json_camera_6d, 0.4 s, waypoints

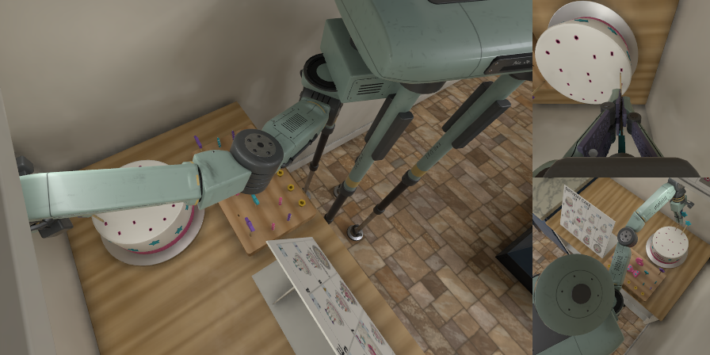R -377 62 539, -22 13 97, -85 46 -26, 1. Base. Camera 1591, 1 -47 -88
{"arm": {"position": [-0.377, 0.062, 0.539], "rotation": [0.478, 0.878, -0.008, -0.850, 0.460, -0.258], "gripper": 0.001}, "base": [0.000, 0.000, 0.000]}

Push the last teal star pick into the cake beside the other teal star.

{"arm": {"position": [-0.378, 0.064, 0.543], "rotation": [0.477, 0.879, -0.007, -0.851, 0.460, -0.256], "gripper": 0.000}, "base": [0.000, 0.000, 0.000]}
